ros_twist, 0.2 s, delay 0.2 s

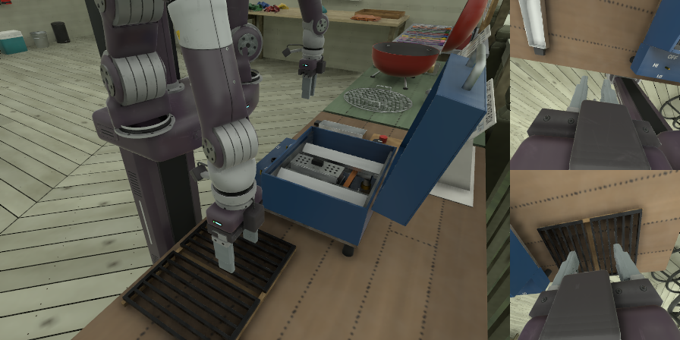R 365 -274 164, 1 3 -100, 1 -100 -3, 68. L 201 397 218, 0 -1 -100, 0 -100 1, 28. Base. Camera 590 -578 594, -44 70 -56, 85 53 0

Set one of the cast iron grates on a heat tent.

right_twist: {linear: {x: -0.008, y: -0.012, z: -0.063}, angular: {x: 0.00, y: 0.00, z: 0.00}}
right_gripper: {position: 0.068}
left_twist: {linear: {x: 0.002, y: -0.001, z: 0.000}, angular: {x: 0.00, y: 0.00, z: 0.00}}
left_gripper: {position: 0.028}
cmd_vel: {linear: {x: 0.000, y: 0.000}, angular: {z: 0.00}}
